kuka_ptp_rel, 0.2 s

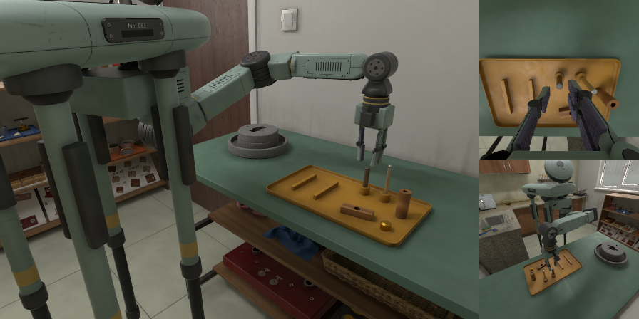R joints 16 111 90 85 69 91 -83, 501 -487 124, 0 0 -100, -32 -95 0, 32. Torso joints 602. Base. Camera -388 -573 474, 80 45 -39, 48 -88 -4

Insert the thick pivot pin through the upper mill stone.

PTP_REL {A1 0.03, A2 -0.07, A3 0.08, A4 0.04, A5 0.07, A6 -0.09, A7 -0.04}
